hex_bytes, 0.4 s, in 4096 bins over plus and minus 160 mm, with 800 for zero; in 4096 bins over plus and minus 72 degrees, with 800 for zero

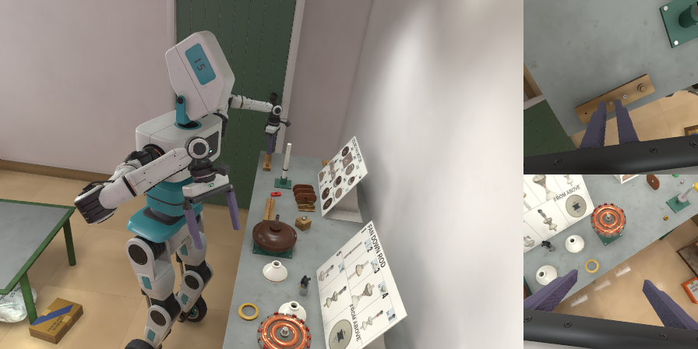R -46 704 893, 30 91 -28, -71 3 -70, 128. L 155 949 2001, 0 100 0, -35 0 -94, 18. Base. Camera 1024, 5 48 87, 99 -11 0

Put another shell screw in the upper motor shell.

8008008008008008000007F580A9BB800800800DC9800800800
